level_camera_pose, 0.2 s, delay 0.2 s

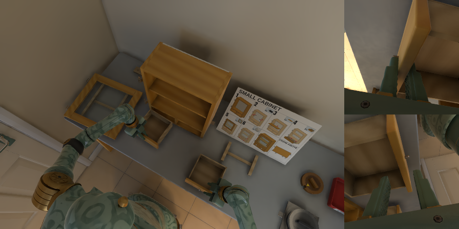R 167 1065 95, -41 88 23, -48 0 -88, 36. L -160 1098 373, 36 90 -27, 56 2 83, 12. Base. Camera 1181, -1 91 42, 100 1 0
R542766274459588523452500412036 L460775343536590473556502583012 B500500500

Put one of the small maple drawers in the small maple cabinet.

L461775345536590474556502583000
